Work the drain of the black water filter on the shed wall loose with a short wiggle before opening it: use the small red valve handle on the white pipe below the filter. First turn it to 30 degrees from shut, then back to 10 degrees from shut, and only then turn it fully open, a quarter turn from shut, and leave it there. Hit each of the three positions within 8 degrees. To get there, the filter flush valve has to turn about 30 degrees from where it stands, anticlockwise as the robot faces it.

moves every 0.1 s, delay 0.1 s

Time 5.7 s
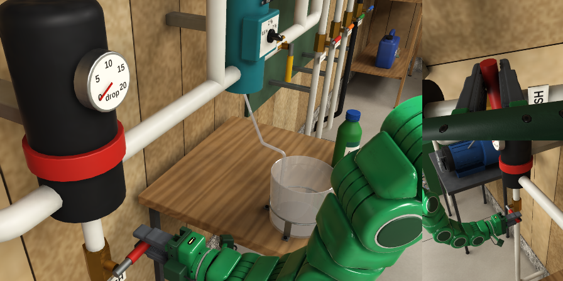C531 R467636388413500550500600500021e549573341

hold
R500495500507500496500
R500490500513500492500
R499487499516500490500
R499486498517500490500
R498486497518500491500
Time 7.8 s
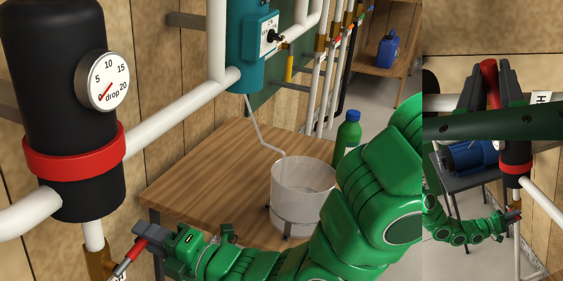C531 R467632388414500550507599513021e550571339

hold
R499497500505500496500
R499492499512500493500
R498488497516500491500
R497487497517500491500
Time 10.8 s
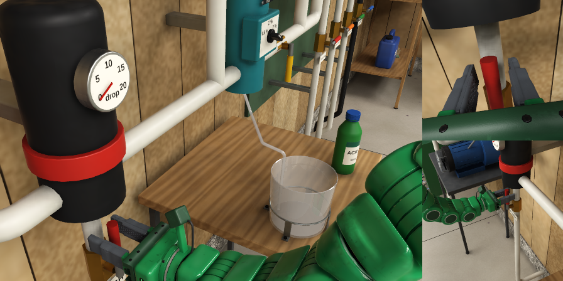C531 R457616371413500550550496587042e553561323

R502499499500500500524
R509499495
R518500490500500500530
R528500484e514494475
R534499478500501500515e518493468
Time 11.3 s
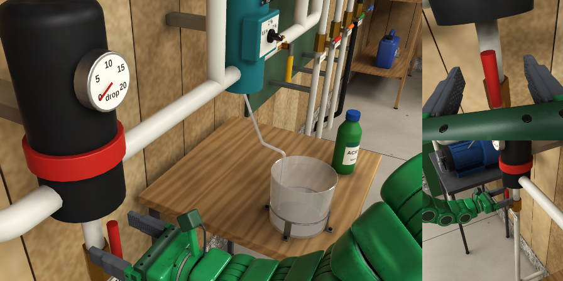C531 R466616366413500549549496587092e557560317

R538501477e521495464
R537501477e521496466
R531500482
R522499486
R513500493
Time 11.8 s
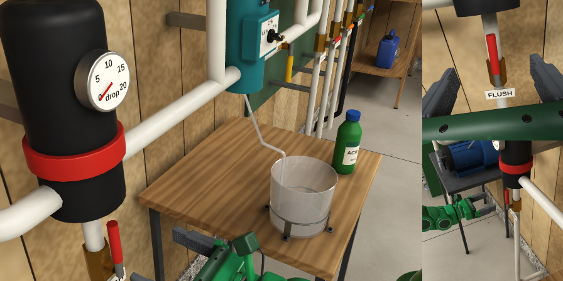C531 R482616356413500550550496587094e567558301

R504500497500500500500
R500500499
R500500500
hold
hold
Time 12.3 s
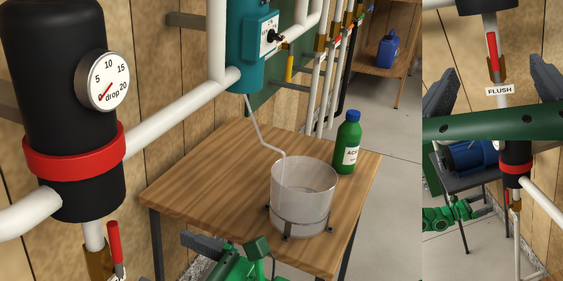C531 R483616356413500550550496587094e568558300

hold
hold
hold
hold
hold
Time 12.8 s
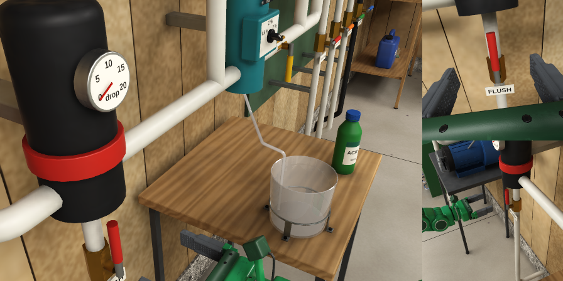C531 R483616356413500550550496587094e568558300

done
